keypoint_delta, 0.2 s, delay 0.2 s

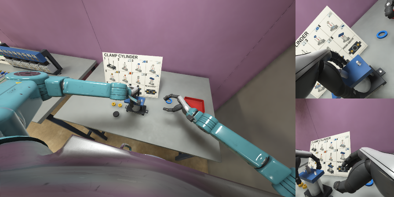R 104 479 308, -84 50 23, 15 -19 97, 46, tips 15 16 124, 21 77 125, 4 77 125. L -82 510 358, 0 100 0, -24 0 -97, 77, tips 15 1 124, 24 -91 125, 6 -91 125. Base. Head 14 54. Camera 634, 0 81 58, 100 0 0

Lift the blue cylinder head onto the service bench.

R500500500501499504499501496t500500500i500500500m500500501 L500501499503500512498499491t500490501i500503500m500504499 B500500500
